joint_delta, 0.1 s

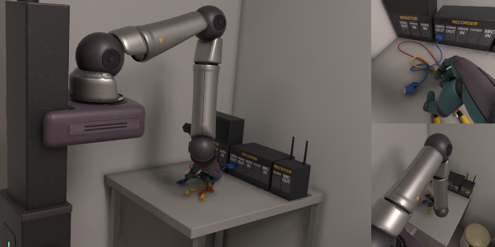R joints -1 75 -8 109 -45 -59 57, 481 110 38, -3 63 -78, 100 3 -2, 16, tips 17 25 106, 17 68 108, 6 43 74, -10 40 66, -21 39 59. Torso joints 830. Base. Camera -484 -1042 556, 60 77 -22, 79 -60 7

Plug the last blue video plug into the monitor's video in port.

R490506493467432516515501t500500500i500500500m500500500r500500500l499500499
